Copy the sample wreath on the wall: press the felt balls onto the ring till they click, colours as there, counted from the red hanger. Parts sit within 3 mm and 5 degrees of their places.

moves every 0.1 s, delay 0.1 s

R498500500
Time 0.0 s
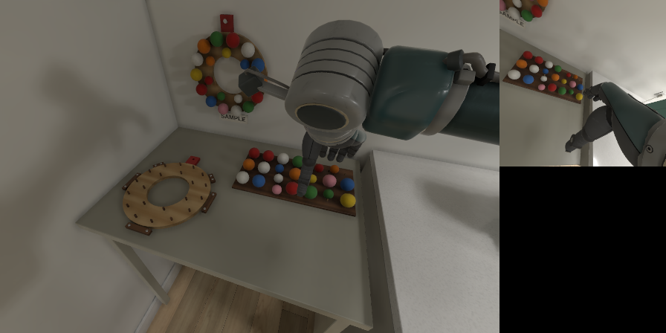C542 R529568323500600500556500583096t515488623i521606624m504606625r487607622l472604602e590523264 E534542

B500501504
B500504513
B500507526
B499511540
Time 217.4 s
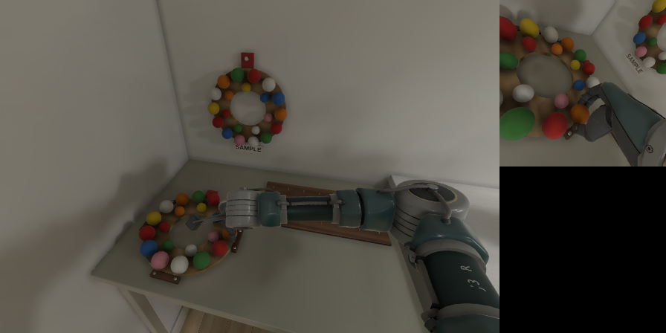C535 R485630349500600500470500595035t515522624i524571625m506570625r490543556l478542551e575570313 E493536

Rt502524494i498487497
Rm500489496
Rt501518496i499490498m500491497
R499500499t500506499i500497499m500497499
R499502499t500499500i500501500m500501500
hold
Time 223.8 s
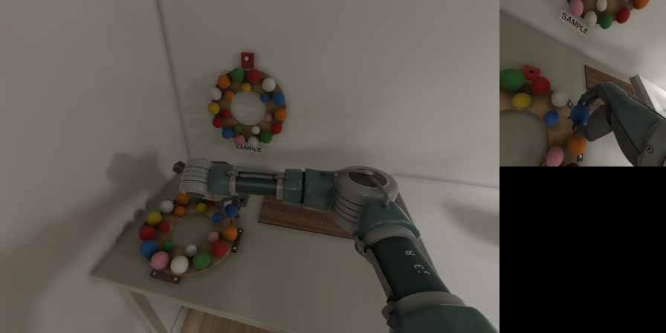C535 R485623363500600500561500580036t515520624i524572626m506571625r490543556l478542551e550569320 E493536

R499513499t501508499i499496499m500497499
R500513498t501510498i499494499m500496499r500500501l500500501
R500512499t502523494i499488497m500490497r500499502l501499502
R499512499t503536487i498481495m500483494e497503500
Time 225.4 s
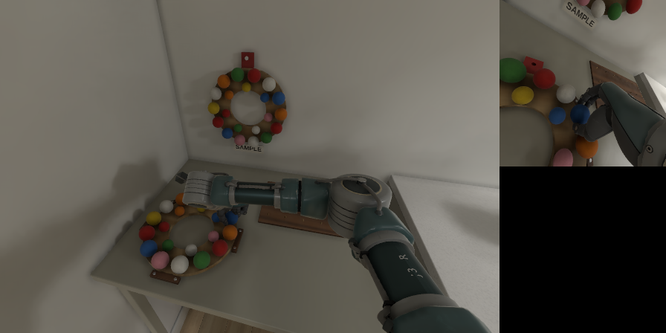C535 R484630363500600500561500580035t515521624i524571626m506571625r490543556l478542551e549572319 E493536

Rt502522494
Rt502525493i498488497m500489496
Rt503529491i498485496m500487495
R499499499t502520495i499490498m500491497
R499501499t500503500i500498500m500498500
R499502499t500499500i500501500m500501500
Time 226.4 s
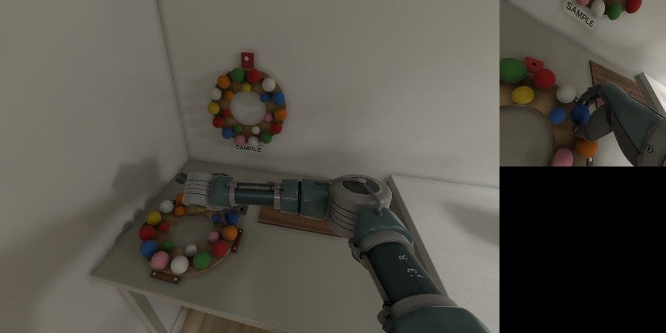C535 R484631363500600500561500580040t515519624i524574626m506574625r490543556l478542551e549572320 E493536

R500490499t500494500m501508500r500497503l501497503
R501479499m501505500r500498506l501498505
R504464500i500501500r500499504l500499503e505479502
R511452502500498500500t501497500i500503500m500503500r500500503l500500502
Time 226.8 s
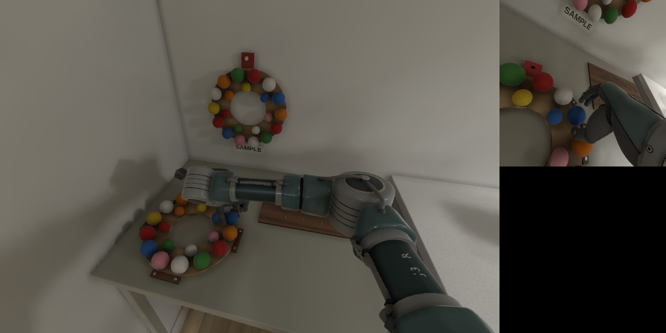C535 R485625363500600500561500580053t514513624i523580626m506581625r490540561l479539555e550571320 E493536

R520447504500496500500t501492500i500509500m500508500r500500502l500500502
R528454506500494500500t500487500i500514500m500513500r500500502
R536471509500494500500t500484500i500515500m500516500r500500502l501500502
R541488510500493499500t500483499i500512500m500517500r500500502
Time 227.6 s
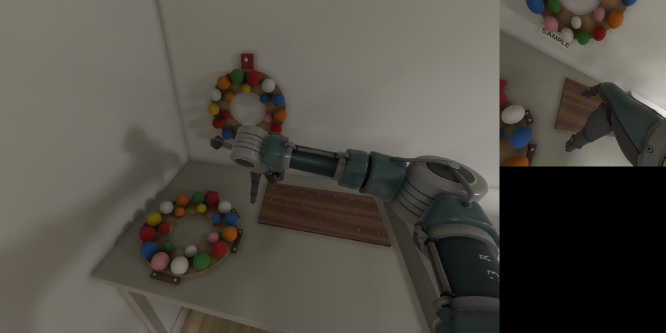C535 R511606371500600500548500588096t515488623i524603625m507606625r490540566l478539559e573559314 E493536

R520499505500495500500
R512498502500497500500i500501500
R505499500
hold
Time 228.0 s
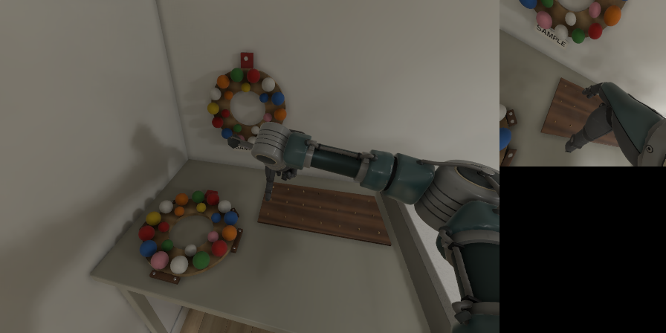C535 R518605373500600500542500591096t515487623i524606624m507606625r490540566l479539560e581558310 E493536

hold
hold
hold
hold
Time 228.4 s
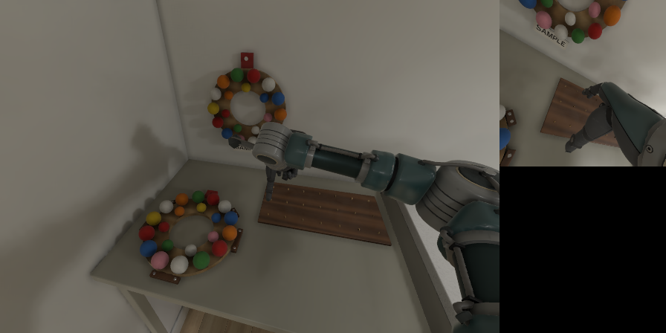C535 R518605373500600500542500591096t515487623i524605624m507606625r490540566l479539560e582558310 E493536

hold
hold
hold
hold
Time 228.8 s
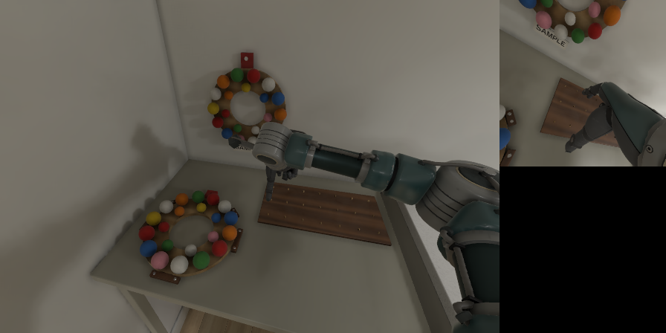C535 R518605373500600500542500591096t515487623i524605624m507606625r490540566l479539560e582558310 E493536

done
